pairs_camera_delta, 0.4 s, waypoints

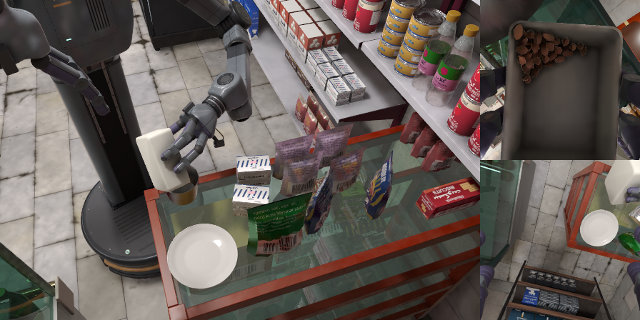R -300 -58 583, 1 64 77, 82 -45 37, 151, tips 22 -87 176, 22 87 176, -22 87 176, -22 -87 176. L -186 0 943, -60 72 -35, 54 4 -84, 94, tips 22 59 176, 22 -54 176, -22 -56 176, -22 57 176. Camera 884, 0 -64 -77

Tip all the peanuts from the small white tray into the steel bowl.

R: position x=+0 y=+0 z=+0 | L: position x=+7 y=-1 z=+5 rotation rx=-4.5 ry=-6.3 rz=+0.4 grip=-15 thumb thumb_x=+0 thumb_y=-16 thumb_z=+0 index index_x=+0 index_y=+24 index_z=-2 middle middle_x=+0 middle_y=+25 middle_z=-2 ring ring_x=+0 ring_y=-28 ring_z=-2
